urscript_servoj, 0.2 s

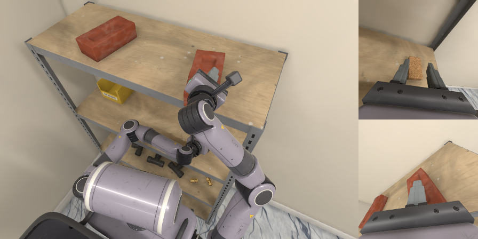R joints 138 8 -52 67 57 -99 -106, 429 -61 1601, 96 16 -24, 2 -87 -50, 0. L joints 89 4 -79 104 28 -93 -87, 502 -68 1163, 88 -19 -44, -11 -97 20, 46. Torso joints 422. Camera -19 -184 2004, 52 27 -81, 45 -89 -1
servoj([2.4024, 0.1443, -0.9134, 1.1776, 0.9917, -1.7290, -1.8544]) # right
rq_move(255) # right
servoj([1.5584, 0.0732, -1.3868, 1.8172, 0.4823, -1.6189, -1.5253]) # left
rq_move(131) # left
set_torso([0.422])

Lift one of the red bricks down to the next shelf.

servoj([2.3250, 0.2383, -0.8869, 1.3167, 0.9640, -1.6365, -1.8476]) # right
servoj([1.5755, 0.1704, -1.2684, 1.9966, 0.5301, -1.6305, -1.4860]) # left
rq_move(239) # left
